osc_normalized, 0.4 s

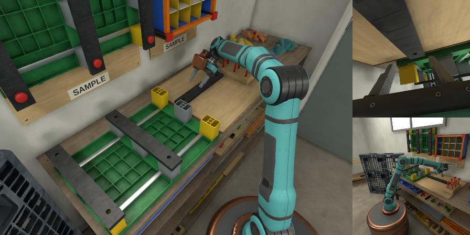R 749 -239 91, 2 72 -69, -100 2 -1, 69. Camera 88 510 788, 53 -48 -70, -67 -74 1

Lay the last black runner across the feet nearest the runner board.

[0.034, -0.154, -0.061, -0.002, -0.007, 0.121, -0.25]
